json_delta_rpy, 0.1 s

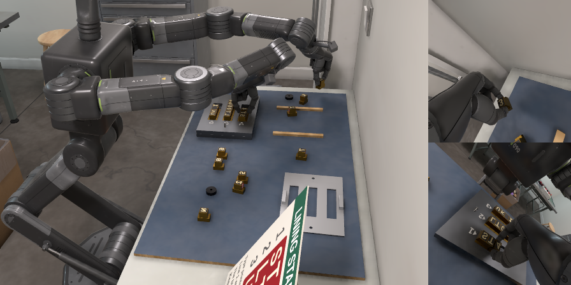R 460 84 931, -2 11 -99, -100 -1 2, 9, tips 15 28 125, 16 60 126, 7 45 63, -10 43 56, -22 42 51. L 700 280 948, 0 0 -100, -57 -82 0, 7, tips 15 -30 124, 16 -60 125, 7 -44 67, -9 -40 59, -21 -39 53. Base. Camera 639 -1217 1670, -18 82 -55, 98 18 -5

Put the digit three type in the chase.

{"right": {"position": {"x": 0.0, "y": -0.3, "z": 2.0}, "grip": 0.11, "thumb": {"thumb_x": -0.2, "thumb_y": -2.1, "thumb_z": 0.1}, "index": {"index_x": -0.3, "index_y": 2.0, "index_z": 0.1}}, "left": {"position": {"x": -6.2, "y": -2.9, "z": 7.9}, "rotation": {"roll": 0.3, "pitch": -0.3, "yaw": -4.3}, "grip": 0.00, "middle": {"middle_x": 0.0, "middle_y": 0.0, "middle_z": -1.4}, "little": {"little_x": -0.2, "little_y": -0.3, "little_z": -1.1}}}
